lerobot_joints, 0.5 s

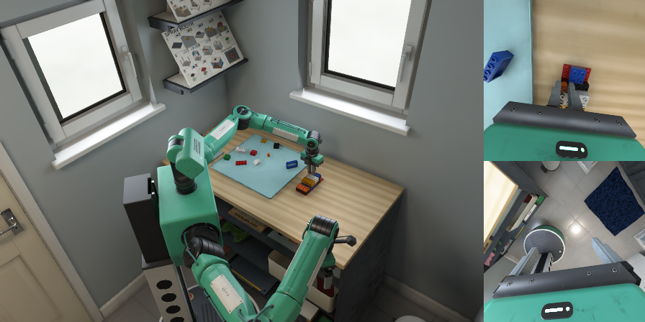R joints 133 71 -115 120 -70 98 -133, 446 -367 271, 0 0 -100, 0 -100 0, 110. L joints 97 46 -113 77 99 -74 64, 683 368 49, 0 0 -100, 58 -82 0, 14. Torso joints 612. Base. Camera 123 -1094 1374, 11 78 -62, 98 -20 -8
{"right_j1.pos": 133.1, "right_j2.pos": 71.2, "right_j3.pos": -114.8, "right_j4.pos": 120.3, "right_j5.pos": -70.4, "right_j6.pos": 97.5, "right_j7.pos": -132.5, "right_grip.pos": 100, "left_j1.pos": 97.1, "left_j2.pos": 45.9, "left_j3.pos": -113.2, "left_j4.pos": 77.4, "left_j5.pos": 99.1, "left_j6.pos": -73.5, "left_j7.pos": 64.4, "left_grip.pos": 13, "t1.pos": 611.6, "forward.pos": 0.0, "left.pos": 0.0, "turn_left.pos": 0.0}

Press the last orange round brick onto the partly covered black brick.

{"right_j1.pos": 133.2, "right_j2.pos": 71.3, "right_j3.pos": -114.7, "right_j4.pos": 120.4, "right_j5.pos": -70.4, "right_j6.pos": 97.6, "right_j7.pos": -132.5, "right_grip.pos": 100, "left_j1.pos": 97.5, "left_j2.pos": 46.2, "left_j3.pos": -113.0, "left_j4.pos": 78.0, "left_j5.pos": 98.9, "left_j6.pos": -73.9, "left_j7.pos": 64.7, "left_grip.pos": 22, "t1.pos": 611.5, "forward.pos": 0.0, "left.pos": 0.0, "turn_left.pos": 0.0}
